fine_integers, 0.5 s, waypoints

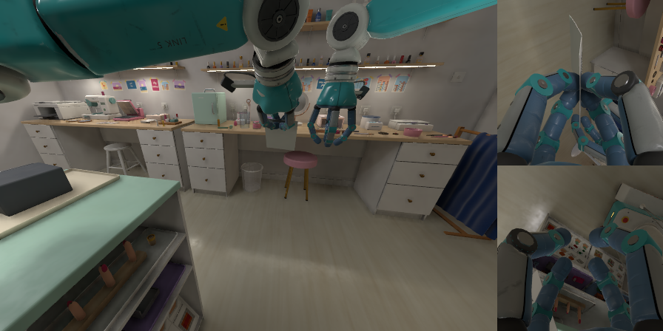R 543 -241 157, 0 0 -100, -90 43 0, 26, tips 0 -20 123, 20 0 123, 0 20 123, -20 0 123. L 533 -115 202, 65 -29 -70, 75 43 51, 2, tips 0 8 122, 7 0 122, 0 -7 122, -8 0 121. Base. Head -6 24. Camera 167 -9 265, 91 -9 -41, -10 -100 0
54320,-24111,15697,16804,-26541,-50,2647,0,-1976,12349,1970,0,12301,0,2011,12296,-1976,0,12305,53343,-11477,20226,13520,19337,1798,224,0,827,12177,671,0,12170,0,-736,12154,-842,0,12083,0,0,0,-985,4213

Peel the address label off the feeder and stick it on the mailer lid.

54437,-24191,15569,16796,-26530,-63,2634,0,-2065,12261,1964,0,12305,0,2000,12299,-1968,0,12308,53537,-11525,20114,13604,19287,1758,0,100,608,12074,-129,-100,11670,0,-120,11810,-531,200,11943,-4102,-323,591,-982,4212
